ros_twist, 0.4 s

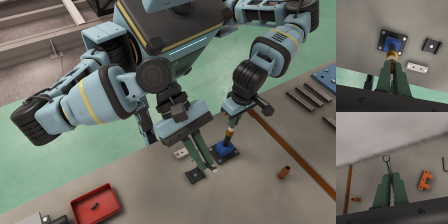R 554 -287 1208, 76 5 -65, -8 -98 -16, 8. L 439 -20 1014, 0 0 -100, -7 -100 0, 7. Base. Camera 713 -511 1691, -50 39 -77, 60 80 2

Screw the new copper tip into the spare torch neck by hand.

right_twist: {linear: {x: 0.000, y: 0.000, z: 0.000}, angular: {x: 0.00, y: 0.00, z: 0.00}}
right_gripper: {position: 0.000}
left_twist: {linear: {x: 0.000, y: 0.000, z: 0.000}, angular: {x: 0.01, y: 0.00, z: -2.02}}
left_gripper: {position: 0.000}
cmd_vel: {linear: {x: 0.000, y: 0.000}, angular: {z: 0.000}}
